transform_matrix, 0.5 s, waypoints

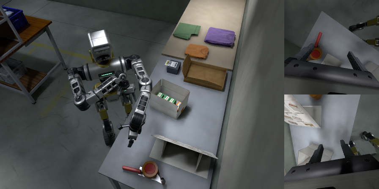R 315 120 322, 28 17 -94, -32 -91 -26, 56. L 585 50 320, -8 -25 -97, -94 33 0, 110. Base. Camera 1154 10 1411, -62 14 -77, 27 96 -4
right matrix: 0.905 -0.318 0.281 0.315 -0.373 -0.912 0.169 0.120 0.202 -0.258 -0.945 0.322; gripper: 0.056
left matrix: -0.317 -0.945 -0.083 0.585 -0.912 0.327 -0.248 0.050 0.261 -0.003 -0.965 0.320; gripper: 0.110
base: 0.000 0.000 0.000

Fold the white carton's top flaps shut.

right matrix: 0.905 -0.318 0.281 0.314 -0.373 -0.912 0.170 0.120 0.203 -0.259 -0.944 0.323
left matrix: -0.317 -0.945 -0.083 0.584 -0.912 0.328 -0.247 0.051 0.261 -0.002 -0.965 0.320
base: 0.006 0.001 0.301
